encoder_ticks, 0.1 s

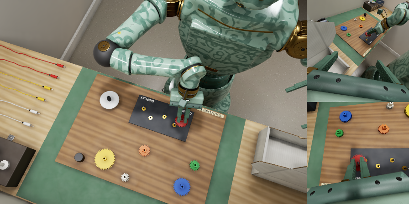R joints 102 28 -85 130 95 -113 -58, 479 -46 893, 51 13 -85, 26 -97 1, 13. L joints 31 61 38 140 -103 116 -36, 363 271 1053, 42 -65 -63, -82 -57 4, 110. Torso joints 190. Base. Camera 764 -58 1739, -34 -12 -93, -37 93 1
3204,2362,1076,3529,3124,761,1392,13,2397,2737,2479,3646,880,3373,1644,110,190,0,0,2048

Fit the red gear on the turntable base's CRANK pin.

3192,2361,1063,3557,3110,762,1400,0,2397,2738,2480,3646,880,3374,1644,110,190,0,0,2048
